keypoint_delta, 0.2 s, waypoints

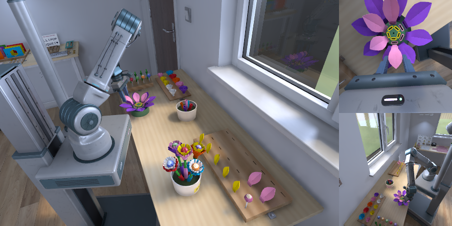R -315 632 1051, 16 99 -4, -20 0 -98, 39. Base. Camera 704, -5 59 81, 100 9 0

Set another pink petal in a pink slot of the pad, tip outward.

R500500500500499495501499504 B500500500
